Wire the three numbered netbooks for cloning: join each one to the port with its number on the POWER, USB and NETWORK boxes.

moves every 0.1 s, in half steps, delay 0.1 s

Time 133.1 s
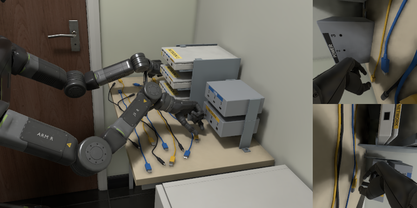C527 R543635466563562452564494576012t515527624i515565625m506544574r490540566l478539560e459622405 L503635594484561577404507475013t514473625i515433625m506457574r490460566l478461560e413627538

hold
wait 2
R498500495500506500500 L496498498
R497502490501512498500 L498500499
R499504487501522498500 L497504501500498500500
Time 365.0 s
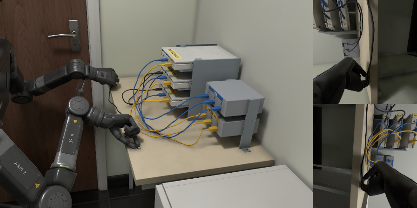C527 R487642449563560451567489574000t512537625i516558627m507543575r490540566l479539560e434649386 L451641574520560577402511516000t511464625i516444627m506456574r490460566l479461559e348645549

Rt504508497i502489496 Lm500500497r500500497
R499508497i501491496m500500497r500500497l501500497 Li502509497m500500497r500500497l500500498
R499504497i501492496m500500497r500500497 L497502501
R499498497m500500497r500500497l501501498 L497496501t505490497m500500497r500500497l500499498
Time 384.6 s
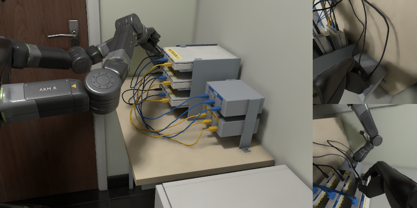C527 R504582525573565522477492597007t521531624i515562625m507545563r490543556l478541551e466580419 L516619590569554549472458586008t515470624i515436625m507456572r490459564l478461558e415605552

R460446451t496499500i500502500m500499505r500498504l501497504 L481498492i500501500m499500502l501500501
R461450447t496499500m500497505r500497504l501499505 L483500495r500500502
R468460450m500500505r500498504l500500503e509480463 L486500497
R474468459t498499500m500500505l500500503 Lm500500501
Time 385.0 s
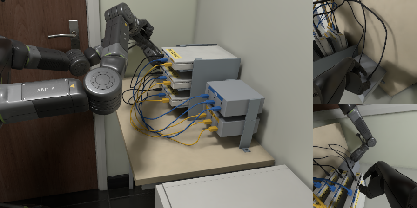C527 R497573516573565523477492597007t516531624i516564625m507542570r490540562l479539557e469576412 L513619589569554549472457586008t515469624i515437625m506456574r490459566l479461559e413608553

R484480472 L495500496
R490488483m500500502r500500502l500500502
R495494491l501500502
R496496494r500501501
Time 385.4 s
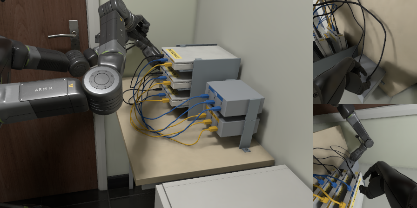C527 R494570512573565523477492597008t515530624i516564625m507543573r490539565l478539559e469574409 L512620589569554549472458586007t515469624i515437625m506457574r490459566l479461559e412609553

R497496497r500501501
hold
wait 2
L498500499
L500504500
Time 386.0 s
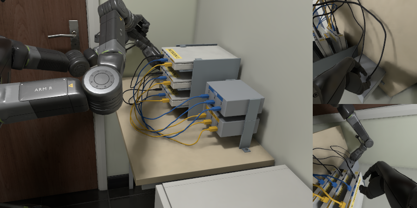C527 R494570512573565523477492597008t515530624i516564625m507543574r490540566l479539560e469574409 L512620589569554549472458586007t515469624i515437625m506457574r490459566l479461559e412609553

L499506502
L500504500
L498502499
L498500499
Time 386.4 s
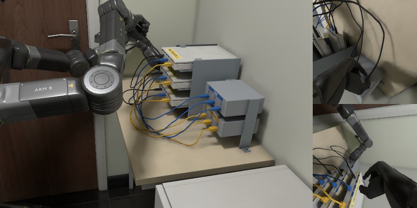C527 R494570512573565523477492597008t515530624i516564625m507543574r490540566l479539560e469574409 L513621589569554549472458586007t515469624i515437625m506457574r490459566l479461559e412609553

hold
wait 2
Lt500497500i501504500
hold
Li500504500
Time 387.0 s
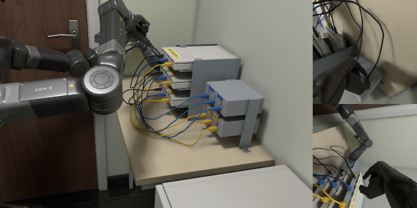C527 R494570512573565523477492597008t515530624i516564625m507543574r490540566l479539560e469574409 L513621590569554549472458586005t515468624i516439625m506457574r490459566l479461559e412609553

Lt500497500i500504500
Li500504500
Lt500497501i500499500
Lt500499500i501503499
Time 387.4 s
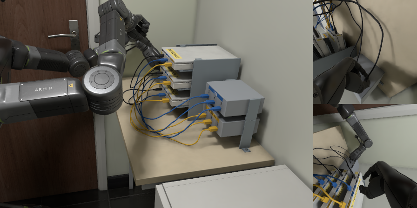C527 R494570512573565523477492597008t515530624i516564625m507543574r490540566l479539560e469574409 L512621590569554549473458586001t515465624i516442626m506456574r490459566l479461559e412609553

Lt500493498i501509497m500500498r500500498l500500499
Lt501488495i502516494m500500497r500500497l500500497
Lt501485495i502516494m500500497
Lt502485494i503516494m500500497r500500497
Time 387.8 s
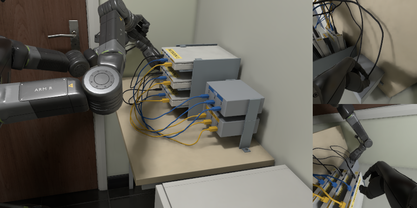C527 R494570512573565523477492597008t515530624i516564625m507543574r490540566l479539560e469574409 L513621590569554549473458586000t515464624i516444625m506456572r490459564l479461557e412609553

L498494495m500500497r500500497l501499498
L500492494m500500497l501499498
L501492492m500500497r500500497l501499498
L501492492m500500497l500500498
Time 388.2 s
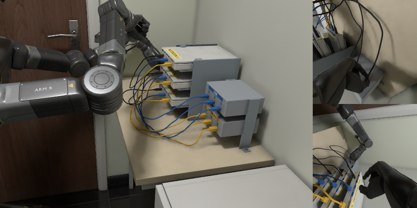C527 R494570512573565523477492597008t515530624i516564625m507543574r490540566l479539560e469574409 L513621589569554549472458586000t516464623i517444625m506456568r490459561l479460555e413609553

L501492492
Lm500500497r500499497l500500498
hold
L502494496
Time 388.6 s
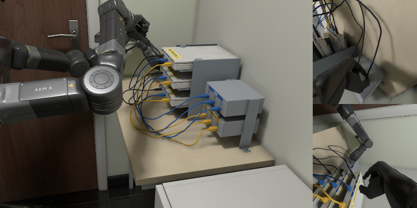C527 R494570512573565523477492597008t515530624i516564625m507543574r490540566l479539560e469574409 L513621589568554549472457586000t516464623i517444625m506456565r490459558l479460552e413609553

Lt501486495m500499498r499499499l500499499
hold
hold
Lt501485495i502517494m500500499r500499499l500499499
L503494499t501484494i502517493
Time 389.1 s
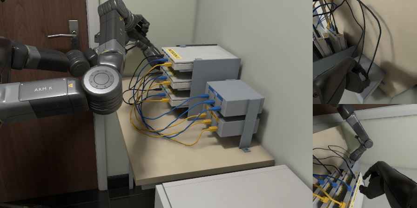C527 R494570512573565523477492597008t515530624i516564625m507543574r490540566l479539560e469574409 L513620588568554549473457586000t516464623i517444625m506455563r490458557l478459551e413608553

L504494500
L506494500i503517493
L508496501
hold
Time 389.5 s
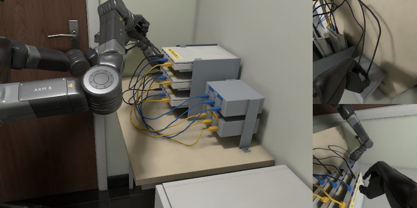C527 R494570512573565523477492597008t515530624i516564625m507543574r490540566l479539560e469574409 L513620588568555548473458586000t517464623i516444625m506455563r490457556l478458551e413608553

hold
L506494502
hold
hold
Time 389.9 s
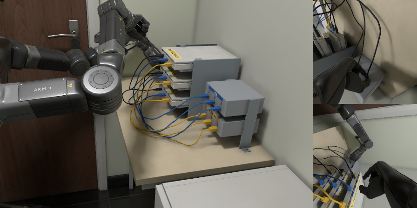C527 R494570512573565523477492597008t515530624i516564625m507543574r490540566l479539560e469574409 L513620588568555548473458586000t518464623i516444625m506455563r490457556l478458551e414607552

hold
Lt498484495
hold
Lt499482493i504519491
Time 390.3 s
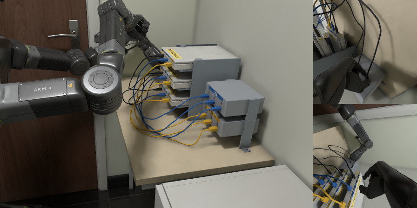C527 R494570512573565523477492597008t515530624i516564625m507543574r490540566l479539560e469574409 L513620588568555548473458586000t518464624i516444625m506455563r490457556l478458551e414607552

L507494503t499481492i504520491
L509494504
L512494503t498481493
L512492503
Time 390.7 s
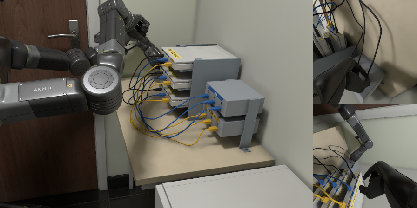C527 R494570512573565523477492597008t515530624i516564625m507543574r490540566l479539560e469574409 L514620589568555548473458586000t518464623i516444625m506455563r490457556l478458551e414607552

L514492503
hold
hold
hold
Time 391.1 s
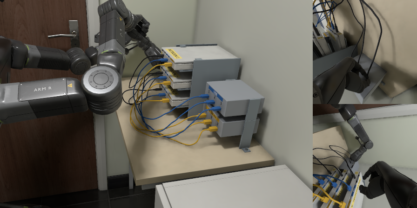C527 R494570512573565523477492597008t515530624i516564625m507543574r490540566l479539560e469574409 L515620589568555548473458586000t517464624i516444625m506455563r490457556l478458551e415606552

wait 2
Li503519492
L504494502t499491497i502509497
L498496499t499500500i498500500
L493500497t499502500i491498500
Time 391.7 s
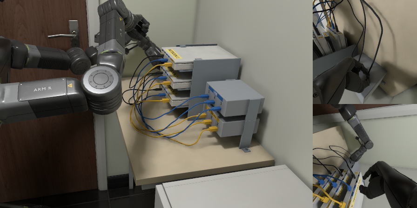C527 R494570512573565523477492597008t515530624i516564625m507543574r490540566l479539560e469574409 L515620589568554549473458586000t517463624i523444626m506455563r490457556l478458551e415606552

Lt500502500i496499499
L494496498t501502500i499499499
Lt501503500i499497499
L491490496t501503500i499497500
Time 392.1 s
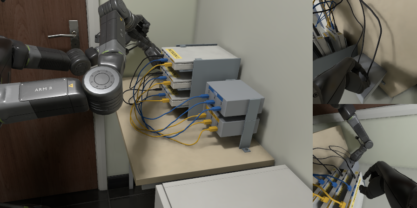C527 R494570512573565523477492597008t515530624i516564625m507543574r490540566l479539560e469574409 L515620589569554549473458586003t517467624i517441625m506455563r490457556l478458551e414607552

L487482495t500501500
L477464493t499501500i499498500m500500502r500502502l500501501
L468448489m500501507r500502506l501502505
L460438486i500498500m500500506r500500505l500502504
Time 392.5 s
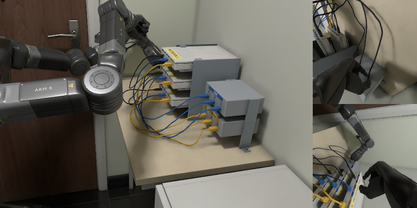C527 R494570512573565523477492597008t515530624i516564625m507543574r490540566l479539560e469574409 L511616588569554549472458586007t517469624i516438625m506455564r490458557l478459551e412608554

L460438488t499501501m500500503r500501503l501502504
L463444489m500502504r500500502l500501504
L471454490m500502504r500500502l501501504
L481470492r500500502l500500503
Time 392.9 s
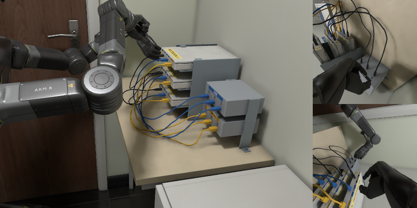C527 R494570512573565523477492597008t515530624i516564625m507543574r490540566l479539560e469574409 L504605586569554549472457586008t516470625i516437625m506457570r490459562l478461557e409607557

L490480494m500500502r500500502
L495490496m500499502r500500502
L497492497i499500500r500500502
hold
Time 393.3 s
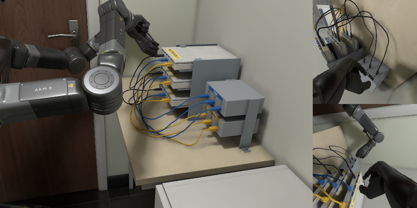C527 R494570512573565523477492597008t515530624i516564625m507543574r490540566l479539560e469574409 L502602586569554549472458586008t516470625i516437625m507457573r490459564l478461559e409607557

Lr500501501
hold
hold
hold
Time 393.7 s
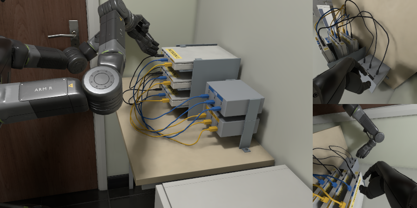C527 R494570512573565523477492597008t515530624i516564625m507543574r490540566l479539560e469574409 L502601586569554549472458586008t516470625i515436625m507457574r490460566l478461559e409606557

hold
hold
hold
hold
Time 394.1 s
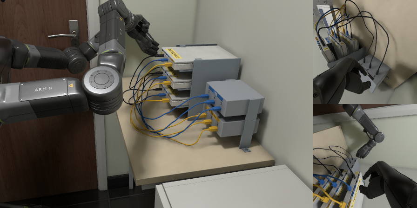C527 R494570512573565523477492597008t515530624i516564625m507543574r490540566l479539560e469574409 L502601586569554549472458586008t516470625i515436625m507457574r490460566l478461559e409607557

done
